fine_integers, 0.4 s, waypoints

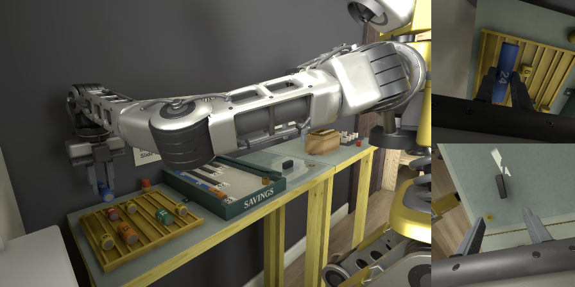R 336 -127 914, 0 0 -100, 100 -10 0, 61. L 518 486 896, 9 0 -100, -11 -99 -1, 24. Base. Camera -47 671 1125, 68 -69 -25, -72 -69 -5
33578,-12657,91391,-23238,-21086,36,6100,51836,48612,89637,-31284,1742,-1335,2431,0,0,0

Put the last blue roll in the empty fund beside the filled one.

33585,-12664,91402,-23236,-21085,27,6100,52469,39030,89992,-31407,1741,-1304,13,-20,0,-2
